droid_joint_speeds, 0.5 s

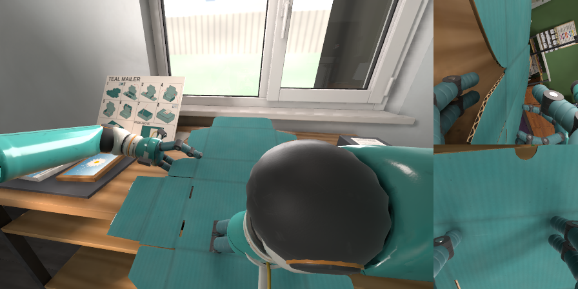R joints 60 30 -75 116 26 -92 4, 396 -21 787, 47 4 -88, 1 100 5, 101, tips 0 -60 146, 12 58 147, -12 58 147. L joints 52 32 -26 43 121 -77 56, 568 126 841, 7 -96 -28, -40 -29 87, 60, tips 0 39 146, 12 -38 147, -12 -38 147. Torso joints 477. Base. Head 8 24. Camera 199 13 1065, 90 13 -41, 14 -99 0

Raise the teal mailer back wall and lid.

[0.13, 0.08, 0.17, -0.11, 0.20, 0.06, -0.16, 0.21, 0.000, 0.000, -0.001, 0.000, 0.000, 0.000, 0.000, 0.000, 0.000, -0.01, -0.04, -0.01, 0.08, -0.03, 0.07, 0.05, 0.53, 0.000, 0.000, 0.000, 0.000, 0.000, 0.000, 0.000, 0.000, 0.000, 0.000, 0.000, 0.000, 0.000, 0.00, 0.00]
